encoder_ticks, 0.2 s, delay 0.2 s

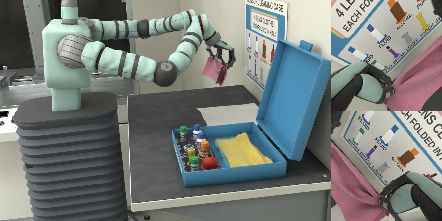R joints 70 27 -31 83 68 -112 79, 631 -92 191, 3 0 -100, 100 1 3, 0, tips 15 37 102, 18 48 105, 3 44 103. L joints 82 37 -55 82 77 -97 87, 632 88 189, 4 -1 -100, -100 1 -4, 0, tips 13 -37 102, 19 -47 105, 3 -44 104. Torso joints 258. Base. Camera 154 -1616 591, 13 93 -34, 98 -17 -7
2844,2359,1690,2992,2818,773,2952,0,15,37,102,18,48,105,3,44,103,2984,2472,1418,2980,2928,948,3034,0,13,-37,102,19,-47,105,3,-44,104,258,0,0,2048

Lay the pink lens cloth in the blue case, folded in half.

2844,2359,1691,2993,2819,773,2952,0,15,50,96,17,35,100,4,43,102,2985,2472,1418,2980,2928,947,3035,0,15,-52,95,17,-35,100,4,-40,102,258,-6,-81,2042
